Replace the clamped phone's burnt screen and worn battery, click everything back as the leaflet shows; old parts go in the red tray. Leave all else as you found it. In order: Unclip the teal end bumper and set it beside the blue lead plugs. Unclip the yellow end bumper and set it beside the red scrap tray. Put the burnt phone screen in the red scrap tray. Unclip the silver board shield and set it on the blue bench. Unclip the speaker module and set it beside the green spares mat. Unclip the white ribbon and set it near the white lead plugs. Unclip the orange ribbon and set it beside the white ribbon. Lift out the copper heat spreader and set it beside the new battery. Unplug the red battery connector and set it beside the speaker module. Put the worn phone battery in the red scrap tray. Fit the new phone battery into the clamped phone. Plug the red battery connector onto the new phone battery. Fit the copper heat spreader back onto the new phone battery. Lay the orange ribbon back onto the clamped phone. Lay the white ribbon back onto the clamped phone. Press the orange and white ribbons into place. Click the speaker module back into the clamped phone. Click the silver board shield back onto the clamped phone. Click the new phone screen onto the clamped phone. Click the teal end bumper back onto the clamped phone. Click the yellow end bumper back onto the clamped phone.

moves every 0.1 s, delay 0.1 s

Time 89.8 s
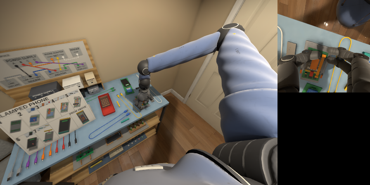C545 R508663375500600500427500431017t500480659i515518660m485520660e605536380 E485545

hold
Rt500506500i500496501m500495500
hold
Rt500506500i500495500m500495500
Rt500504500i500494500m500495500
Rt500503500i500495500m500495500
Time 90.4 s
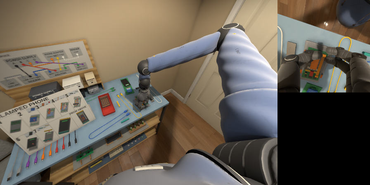C545 R508663375500600500427500431005t500486659i515514660m485514660e606536380 E485545

Rt500499500i500495500m500499500
Rt500500498i500499499m500498498
Rt500503497i500498498m500496497
Rt500506496i500497497m500495497
Rt500507496m500494497
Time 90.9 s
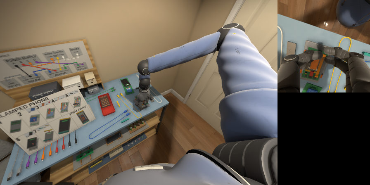C545 R508663375500600500427500431002t500486658i515509659m485513660e606536380 E485545

Ri500497499
Rt500505498m500493497
hold
Rt500505498m500492496
hold
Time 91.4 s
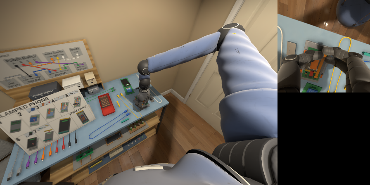C545 R508663375500600500427500431000t500488658i515505658m485514661e606536380 E485545

R500497498e501497499
R500495498
R499493499
R499493499
R499490499
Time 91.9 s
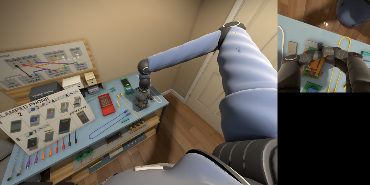C545 R508662375500600500427500431000t500488658i515505658m485514661e606534380 E485545

R500489499
R499491499
hold
hold
R500499499
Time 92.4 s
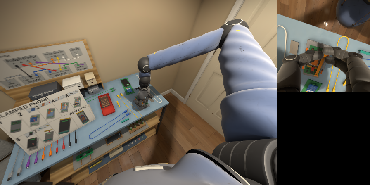C545 R508658375500600500427500431000t500488658i515505658m485514661e606532379 E485545

hold
hold
Rt500505497i500499500m500491496
hold
R500499498
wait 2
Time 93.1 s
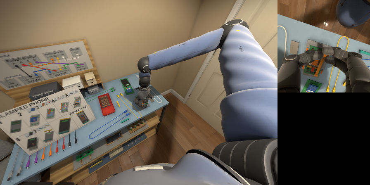C545 R508659375500600500427500431000t500488659i515505657m485513661e606532379 E485545

R499498499
R498496503
R497493509t500504498m500492496
R495493521i500501501
R493495536e496498501
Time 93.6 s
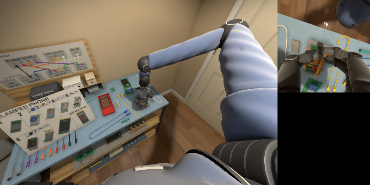C545 R507657376500600500427500431000t500488659i515505657m485513661e606532379 E485545

R491498547500499500500e491498503
R490499551m500493496e487501505
R489498552t500504498e486502506
R490498552e484502506
R490498552501499500500e481503507
